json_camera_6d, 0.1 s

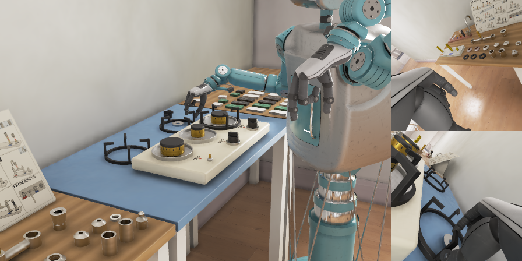R -19 -72 1983, -32 94 9, -76 -20 -62, 20, tips 15 21 124, 16 69 125, 7 44 69. L 235 -41 979, 2 95 33, 87 -17 45, 48, tips 15 -3 124, 15 -90 126, 6 -43 74. Base. Camera 628, -2 -95 -33
{"right": {"position": [-0.019, -0.072, 1.983], "rotation": [0.567, 0.264, -0.781, -0.761, -0.196, -0.619], "gripper": 0.020, "thumb": [0.015, 0.021, 0.124], "index": [0.016, 0.069, 0.125], "middle": [0.007, 0.044, 0.069]}, "left": {"position": [0.235, -0.041, 0.979], "rotation": [-0.486, -0.276, 0.829, 0.874, -0.175, 0.454], "gripper": 0.048, "thumb": [0.015, -0.003, 0.124], "index": [0.015, -0.090, 0.126], "middle": [0.006, -0.043, 0.074]}, "base": [0.000, 0.000, 0.000]}

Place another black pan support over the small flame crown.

{"right": {"position": [-0.019, -0.075, 1.982], "rotation": [0.567, 0.264, -0.780, -0.759, -0.200, -0.620], "gripper": 0.006, "thumb": [0.016, 0.036, 0.121], "index": [0.018, 0.054, 0.121], "middle": [0.007, 0.044, 0.067]}, "left": {"position": [0.235, -0.041, 0.979], "rotation": [-0.486, -0.276, 0.829, 0.874, -0.174, 0.454], "gripper": 0.049, "thumb": [0.015, -0.003, 0.124], "index": [0.015, -0.090, 0.126], "middle": [0.006, -0.044, 0.074]}, "base": [0.000, 0.000, 0.000]}
